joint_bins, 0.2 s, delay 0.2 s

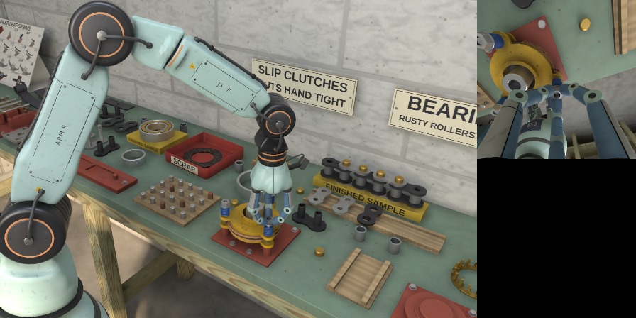R joints 40 13 105 9 54 96, 337 -287 115, 0 0 -100, -78 -63 0, 12, tips 0 -13 146, 12 7 147, -12 8 146. Torso joints 160. Base. Camera -337 -685 707, 71 51 -49, 59 -81 0

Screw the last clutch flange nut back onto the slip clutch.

128 128 128 127 129 217 0 128 128 128 128 128 128 128 128 128 128 128 128 128
